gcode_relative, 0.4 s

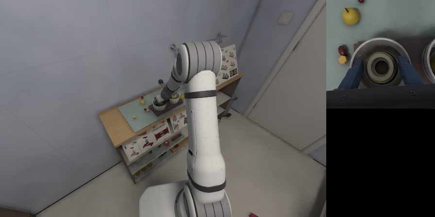R 673 55 877, 47 25 -84, 45 -89 -1, 60. Camera 5 137 1472, 71 -11 -70, -16 -99 0

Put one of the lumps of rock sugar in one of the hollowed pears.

G91 G1 X0.2 Y0.0 Z11.7
